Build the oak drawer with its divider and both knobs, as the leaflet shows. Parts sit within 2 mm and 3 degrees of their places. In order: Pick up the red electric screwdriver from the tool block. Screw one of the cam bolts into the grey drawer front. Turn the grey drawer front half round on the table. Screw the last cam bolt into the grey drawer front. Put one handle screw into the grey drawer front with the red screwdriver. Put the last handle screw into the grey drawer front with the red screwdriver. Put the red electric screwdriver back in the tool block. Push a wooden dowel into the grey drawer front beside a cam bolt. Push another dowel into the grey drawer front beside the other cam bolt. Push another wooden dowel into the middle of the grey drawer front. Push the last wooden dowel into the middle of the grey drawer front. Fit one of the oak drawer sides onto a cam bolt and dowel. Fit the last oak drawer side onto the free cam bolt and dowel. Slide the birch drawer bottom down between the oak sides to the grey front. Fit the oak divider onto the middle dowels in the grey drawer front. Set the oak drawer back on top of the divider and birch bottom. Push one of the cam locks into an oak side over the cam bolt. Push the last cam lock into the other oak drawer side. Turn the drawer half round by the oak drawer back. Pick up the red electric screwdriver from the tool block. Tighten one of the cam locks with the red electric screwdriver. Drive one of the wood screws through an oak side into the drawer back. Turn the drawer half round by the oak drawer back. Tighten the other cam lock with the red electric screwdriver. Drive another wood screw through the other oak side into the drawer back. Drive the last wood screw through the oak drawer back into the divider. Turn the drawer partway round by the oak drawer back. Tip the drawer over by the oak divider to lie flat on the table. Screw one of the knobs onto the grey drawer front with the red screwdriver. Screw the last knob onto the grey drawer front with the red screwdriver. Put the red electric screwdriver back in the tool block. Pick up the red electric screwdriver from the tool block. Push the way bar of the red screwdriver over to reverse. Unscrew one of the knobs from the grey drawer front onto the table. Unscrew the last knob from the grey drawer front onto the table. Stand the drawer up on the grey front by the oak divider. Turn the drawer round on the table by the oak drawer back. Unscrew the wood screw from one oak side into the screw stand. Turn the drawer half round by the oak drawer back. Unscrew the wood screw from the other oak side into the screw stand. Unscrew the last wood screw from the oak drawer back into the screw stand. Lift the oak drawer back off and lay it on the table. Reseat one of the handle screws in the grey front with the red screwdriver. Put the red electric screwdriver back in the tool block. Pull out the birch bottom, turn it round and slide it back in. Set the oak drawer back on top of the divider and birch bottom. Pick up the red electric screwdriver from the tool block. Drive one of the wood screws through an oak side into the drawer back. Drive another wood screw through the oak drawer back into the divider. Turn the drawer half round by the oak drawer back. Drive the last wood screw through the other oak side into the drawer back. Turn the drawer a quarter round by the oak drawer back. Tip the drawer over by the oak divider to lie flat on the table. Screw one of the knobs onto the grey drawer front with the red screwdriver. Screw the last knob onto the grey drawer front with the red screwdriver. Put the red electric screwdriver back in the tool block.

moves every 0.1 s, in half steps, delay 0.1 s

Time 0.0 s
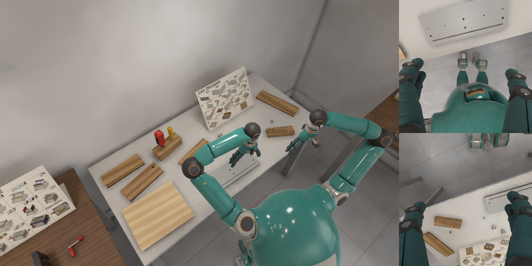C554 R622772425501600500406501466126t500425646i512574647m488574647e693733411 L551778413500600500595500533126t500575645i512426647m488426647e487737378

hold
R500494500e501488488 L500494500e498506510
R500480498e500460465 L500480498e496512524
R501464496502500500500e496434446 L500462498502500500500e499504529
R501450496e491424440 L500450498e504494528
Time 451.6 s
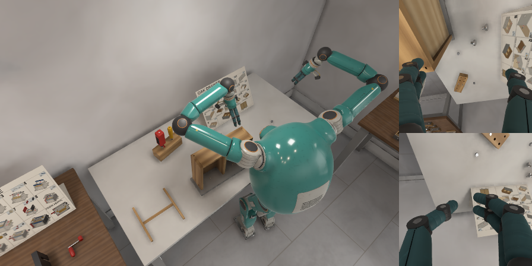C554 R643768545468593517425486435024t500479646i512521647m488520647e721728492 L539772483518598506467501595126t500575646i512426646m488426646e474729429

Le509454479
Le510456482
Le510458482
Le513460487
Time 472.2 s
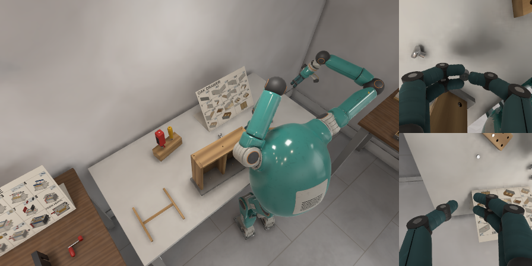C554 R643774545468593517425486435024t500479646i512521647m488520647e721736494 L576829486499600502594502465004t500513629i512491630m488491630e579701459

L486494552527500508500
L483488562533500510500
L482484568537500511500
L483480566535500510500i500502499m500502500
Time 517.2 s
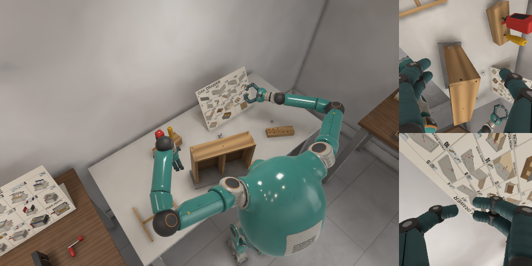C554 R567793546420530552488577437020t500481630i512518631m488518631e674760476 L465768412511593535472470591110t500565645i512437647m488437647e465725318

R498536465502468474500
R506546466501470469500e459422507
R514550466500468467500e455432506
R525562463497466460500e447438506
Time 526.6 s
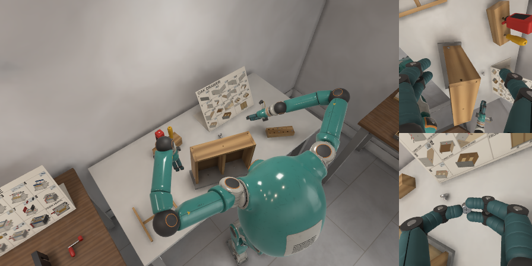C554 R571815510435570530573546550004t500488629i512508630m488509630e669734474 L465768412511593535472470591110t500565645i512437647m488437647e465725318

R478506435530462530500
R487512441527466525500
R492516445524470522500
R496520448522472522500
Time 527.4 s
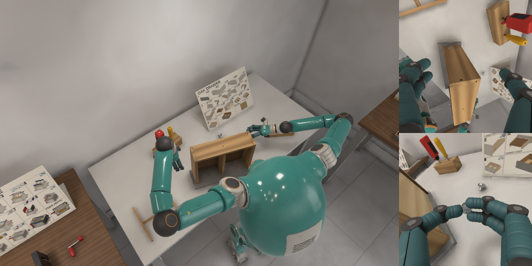C554 R566821484407535511525536590004t500488629i512508630m488509630e688771465 L465768412511593535472469591110t500565645i512437647m488437647e465725318

R521554408530462530500
R526558405530462530500
R527558410529462527500
R528558414527464525500
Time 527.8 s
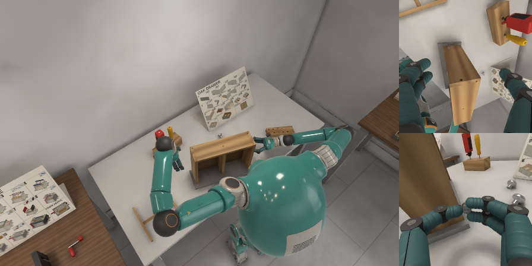C554 R570830467402517493496519598004t500488629i512508630m488509630e692787457 L465768412511593535472469591110t500565645i512437647m488437647e465725318

R522548431522472520500
R515530454514482511500
R508514475509490506500
R502506490
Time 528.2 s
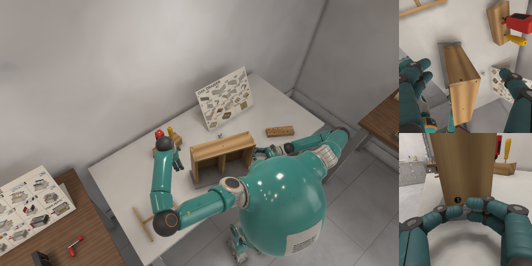C554 R575840452403506475475502597004t500488629i512508630m488509630e689791457 L465768412511593535472470591110t500565645i512437647m488437647e465725318

R500502498500498500500i500499500m500497498
hold
hold
R493498496e494496507
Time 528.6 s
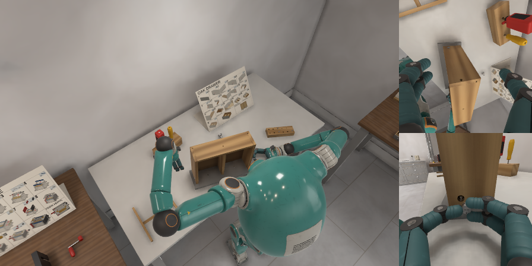C554 R575841451404505473473500596004t500488629i512508630m488509630e689791458 L465768412511593535472470591110t500565645i512437647m488437647e465725318

R484494488e489496514
R477492482e486498515
R476492480e485502513
R481492485e488500509
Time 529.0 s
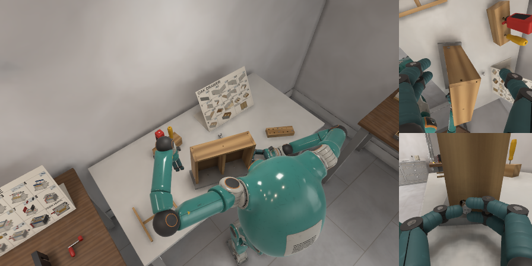C554 R572840448404505473473500596004t500488629i512508630m488509630e687791460 L465768412511593534472470591110t500565645i512437647m488437647e465725318

hold
hold
hold
R500502500
R496502499
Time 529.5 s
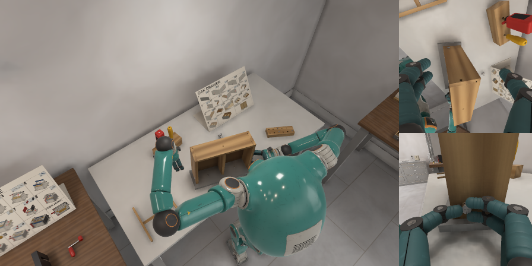C554 R570839447404505473473500596004t500488629i512508630m488509630e685791461 L465768412511593535472470591110t500565645i512437647m488437647e465725318

R494504499e492500508
R494504499e489498512
R492504498e489498510
R493502496e490500506
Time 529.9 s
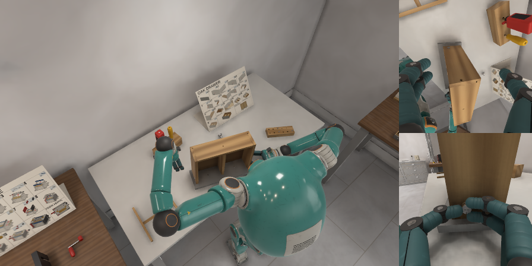C554 R569840446404505473473500596004t500488629i512508630m488509630e684791463 L465768412511593534472470591110t500565645i512437647m488437647e465726318

R493504496e490500506
R493506496e490502506
R493504496e490502506
R494502499e490500508
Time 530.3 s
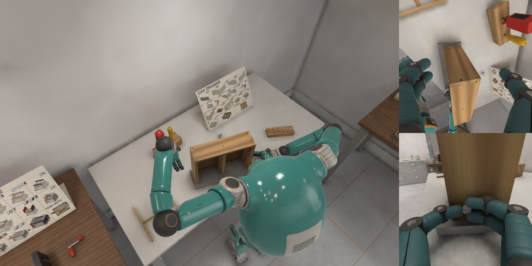C554 R567841446404505473473500596004t500488629i512508630m488509630e681791464 L465768412511593535472469591110t500565645i512437647m488437647e465725318

R500500500e502500499
hold
hold
hold
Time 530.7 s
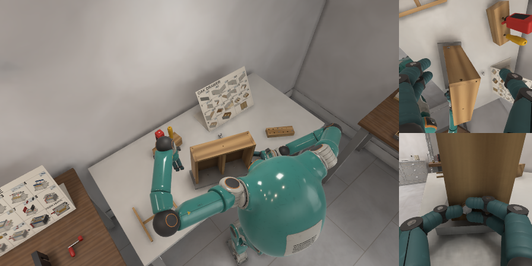C554 R567841446404505473473500596004t500488629i512508631m488509630e681791464 L465768412511593535472469591110t500565645i512437647m488437647e465725318

hold
hold
R502502500t500502500i500498499m500498500
R504506501e497498505
R504506501e495496505
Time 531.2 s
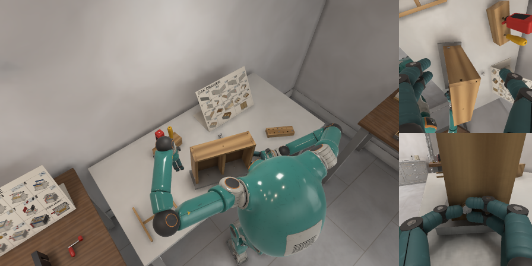C554 R567841446404505473473500596004t500488629i512508631m488509630e681791464 L465768412511593535472470591110t500565645i512437647m488437647e465725318

hold
Ri500497498m500497498
hold
hold
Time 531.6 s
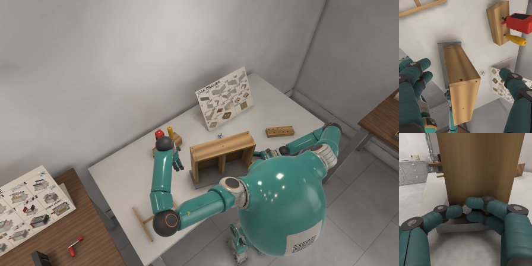C554 R568841446404505473473500596004t500488629i512508631m488509631e681791465 L465768412511593535472469591110t500565645i512437647m488437647e465725318

hold
R500502500
hold
Re495496505
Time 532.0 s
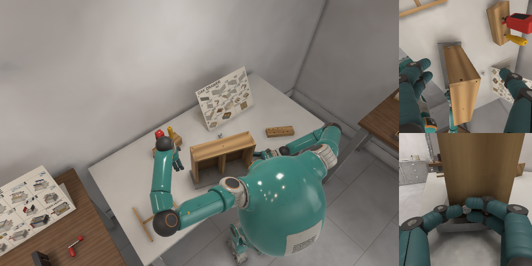C554 R568842446404505473473500596004t500488629i512508630m488509630e681791465 L465768412511593535472470591110t500565645i512437647m488437647e465725318

hold
hold
hold
hold
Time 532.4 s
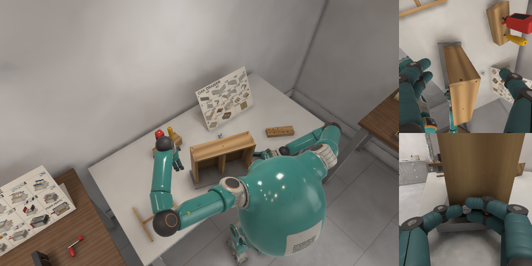C554 R568842446404505473473500596004t500488629i512508630m488509630e680790465 L465768412511593535472470591110t500565645i512437647m488437647e465725318

R498500500
R496500499
R494500499
R494500499
R494500499
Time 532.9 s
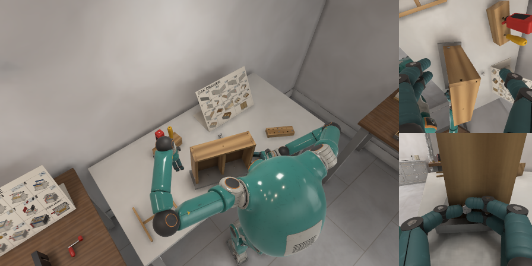C554 R567842446404505473473500596004t500488629i512508630m488509630e679791465 L465768412511593535472470591110t500565645i512437647m488437647e465725318

R495500497
R493498496
R500500500
hold
hold
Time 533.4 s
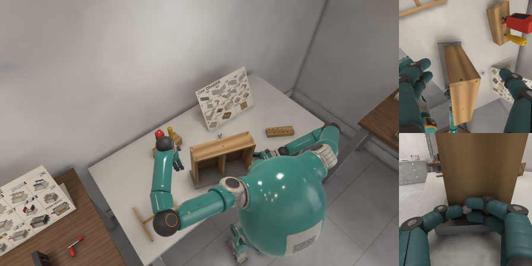C554 R566842445404505473473500596003t500488629i512508630m488509630e679791465 L466768412511593535472470591110t500565645i512437647m488437647e465725318

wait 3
Rt500503499i500499500m500497499
R498500500
hold
R497498497
R494498499
R500500500
hold
hold
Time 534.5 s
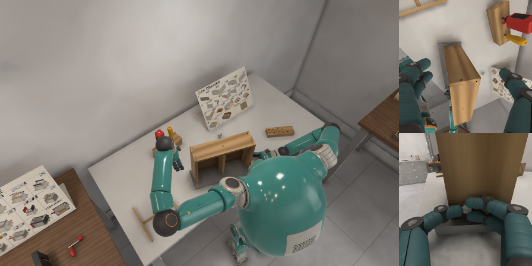C554 R566842445404505473473500596003t500488629i512508631m488509631e679791465 L465768412511593535472470591110t500565645i512437647m488437647e465725318

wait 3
Rt500502499m500497499
Rt500501500i500499500m500499500
Rt500499500i500501500m500501500
Rt500498500i500502500m500502500
Rt500496500i500504500m500504500
Rt500495500i500505500m500505500
Rt500493500i500508500m500507500
Rt500494500i500506500m500505500
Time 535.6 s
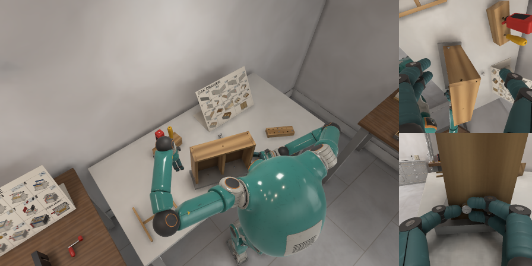C554 R566842445404505473473500596010t500485629i512512631m488513631e679791465 L465768412511593535472470591110t500565645i512437647m488437647e465725318

Rt500495500
Ri500501500
hold
Rt500501500
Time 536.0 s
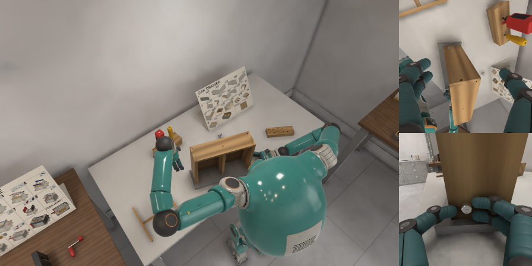C554 R566842445404505473473500596022t500478629i512517631m488517631e679791465 L465768412511593535472470591110t500565645i512437647m488437647e465725318

Rt500502500
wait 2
R504498501
R510498502t500501500
R517498506t500502500
R523498507
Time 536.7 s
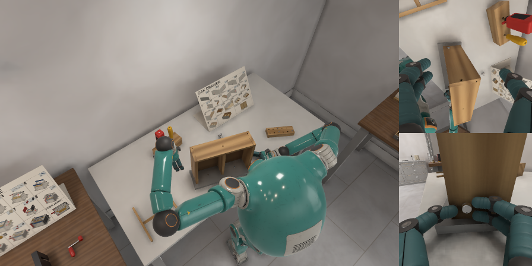C554 R567842445404505473473500596020t500480629i512517631m488517631e680790465 L465768412511593535472470591110t500565645i512437647m488437647e465725318

R521498507
R514500503
R506500501
R502500500
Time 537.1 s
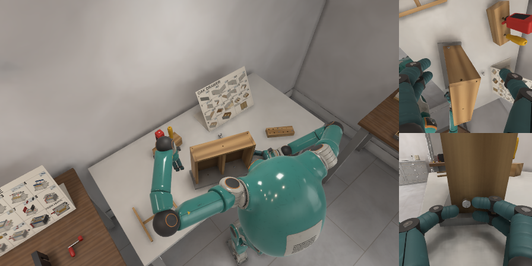C554 R571841447404505473473500596018t500482629i512517631m488517631e682788465 L465768412511593535472469591110t500565645i512437647m488437647e465725318

hold
hold
R495502505
R489504510
R485504513
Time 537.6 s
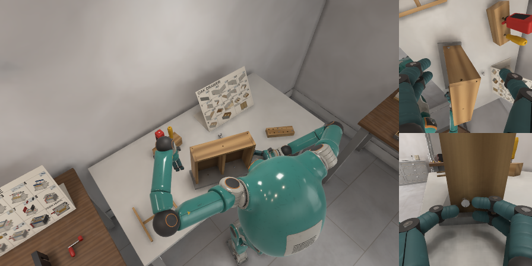C554 R571842448404505473473500596018t500482629i512517631m488517631e682788465 L465768412511593535472469591110t500565645i512437647m488437647e465725318

R483506512e480502514
R485506513e478498515
R487504511e483498512
hold
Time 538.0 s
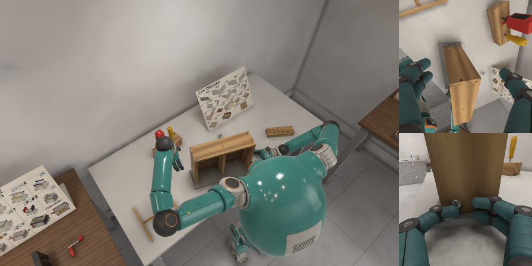C554 R568843450404505473473500596018t500482629i512517631m488517631e678789467 L465768412511593535472469591110t500565645i512437647m488437647e465725318

R498502501
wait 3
R498500500
R497500497
R495500497
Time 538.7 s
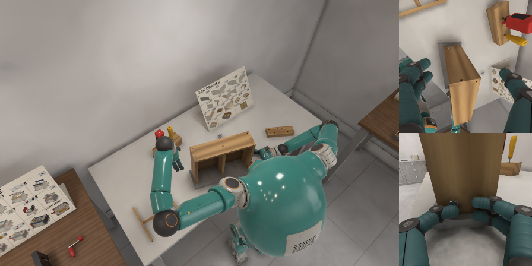C554 R567843451404505473473500596018t500482629i512517631m488517631e677789468 L465768412511593535472470591110t500565645i512437647m488437647e465725318

R492500498
R492500498t500500501
R492500498
hold
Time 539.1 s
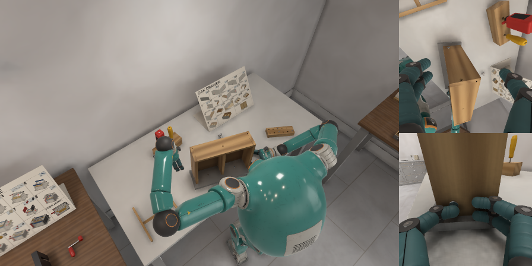C554 R566843450404505473473500596018t500482629i512517631m488517631e676789468 L465768412511593535472469591110t500565645i512437647m488437647e465725318

Rt500499501
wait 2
R508500502
R517498506
R529490509
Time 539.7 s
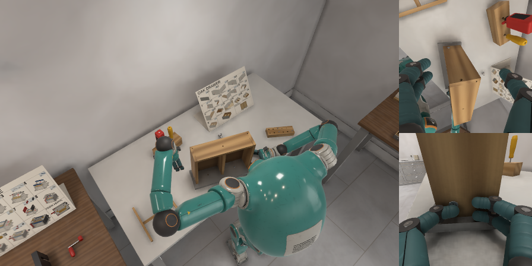C554 R566843450404505473473500596018t500482630i512517631m488517631e676789468 L465768412511593535472470591110t500565645i512437647m488437647e465725318

R536476513
R540460513
R537448511
R527454508
